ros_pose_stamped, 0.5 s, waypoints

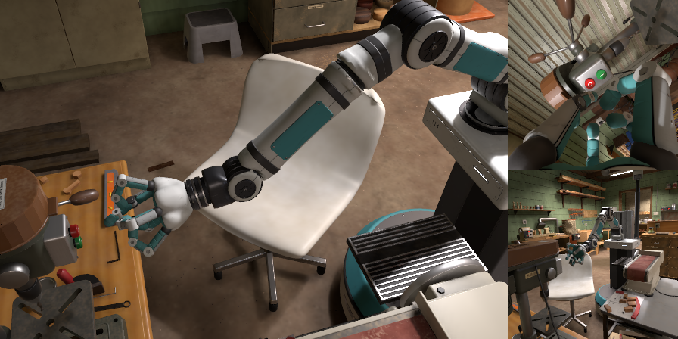R 951 90 936, 98 0 -18, 0 100 0, 21, tips 0 -1 147, 26 -9 108, 16 22 108, -16 22 108, -26 -8 108. Camera 857 696 1616, -20 -68 -70, -96 28 0
pose: {position: {x: 0.9507, y: 0.0898, z: 0.9356}, orientation: {x: 0.001, y: 0.767, z: -0.002, w: 0.642}}
gripper: {position: 0.0210}
thumb: {thumb_x: 0.0000, thumb_y: -0.0014, thumb_z: 0.1468}
index: {index_x: 0.0257, index_y: -0.0086, index_z: 0.1080}
middle: {middle_x: 0.0158, middle_y: 0.0218, middle_z: 0.1083}
ring: {ring_x: -0.0160, ring_y: 0.0219, ring_z: 0.1083}
little: {little_x: -0.0258, little_y: -0.0082, little_z: 0.1083}

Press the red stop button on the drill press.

pose: {position: {x: 0.8590, y: 0.0907, z: 0.9497}, orientation: {x: 0.002, y: 0.767, z: -0.002, w: 0.642}}
gripper: {position: 0.0202}
thumb: {thumb_x: 0.0000, thumb_y: 0.0000, thumb_z: 0.1467}
index: {index_x: 0.0258, index_y: -0.0087, index_z: 0.1079}
middle: {middle_x: 0.0158, middle_y: 0.0219, middle_z: 0.1082}
ring: {ring_x: -0.0157, ring_y: 0.0214, ring_z: 0.1085}
little: {little_x: -0.0259, little_y: -0.0082, little_z: 0.1083}
